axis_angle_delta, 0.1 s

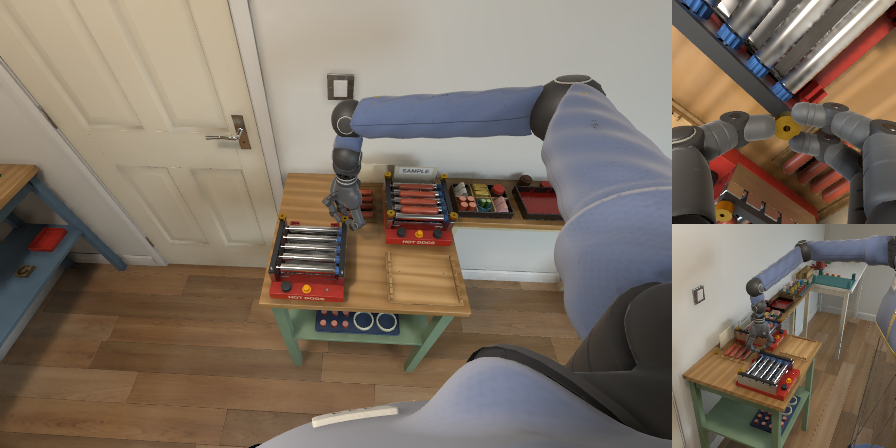R 715 -265 102, -1 0 -100, 94 33 -1, 12, tips 0 -19 158, 15 16 159, -15 16 159. Base. Head -19 51. Camera 130 -32 869, 59 -20 -78, -33 -94 0

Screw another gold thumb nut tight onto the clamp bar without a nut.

position: 0.0 0.1 0.1; rotation: 0.00 -0.01 -1.00 24.4; gripper: 0.0; thumb: 0.0 0.7 -0.4; index: 0.0 -0.5 -0.2; middle: 0.0 -0.5 -0.2
base: 0.0 0.0 0.0
